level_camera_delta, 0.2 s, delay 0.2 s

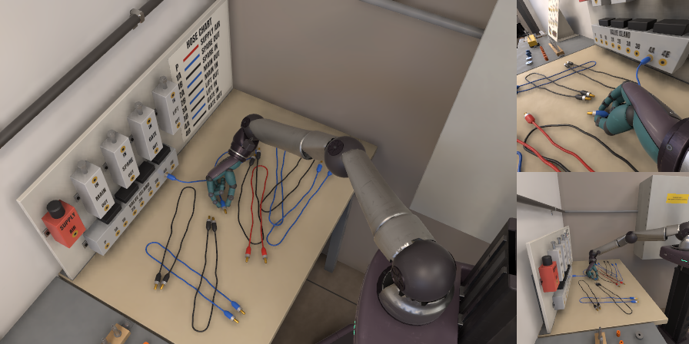R -105 1268 826, 10 72 -69, -99 0 -15, 2, tips 17 35 123, 16 59 124, 6 44 71, -10 40 62, -21 39 57. Base. Camera 1280, 0 80 59, 100 0 0

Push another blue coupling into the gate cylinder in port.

R500500500500500500498t499508498i501492498m500500495r500500495l500501497 B500500500
